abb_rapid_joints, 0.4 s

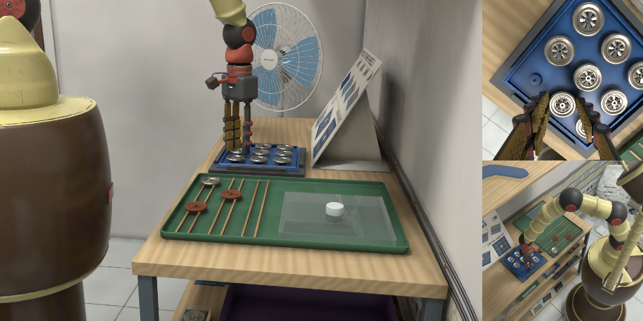R joints -28 19 41 92 0 27 -4, 491 244 46, 0 0 -100, 53 -85 0, 43. Torso joints 257. Camera 394 -990 388, 8 95 -30, 100 -8 0
MoveAbsJ [-27.9,19.4,41.1,92.2,-0.2,27.1,-4.1], vmax, fine, tool0;
g_MoveTo 42.6;
Set_torso [257.3];

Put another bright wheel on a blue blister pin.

MoveAbsJ [-27.9,19.8,41.2,92.0,-0.2,26.9,-4.1], vmax, fine, tool0;
g_MoveTo 52.8;
